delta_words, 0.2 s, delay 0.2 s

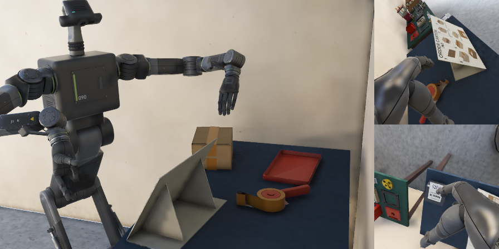R -357 531 1184, 61 24 -75, -25 96 9, 96, tips 15 -13 123, 24 105 125, 6 107 126, -10 40 66, -22 39 60. L 143 492 1754, 0 100 -3, 31 3 95, 96, tips 15 23 117, 21 -117 118, 4 -117 119, -12 -118 115, -28 -112 97. Base. Camera 1592, -1 30 95, 100 4 0

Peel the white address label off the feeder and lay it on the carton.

R right 5 up 1 away 2 tipaway 0t500500500i500501500m500500500r500500501l500500500 L right 5 down 2 away 2 tipaway 0t500500500m500500500l499498498 B500500501
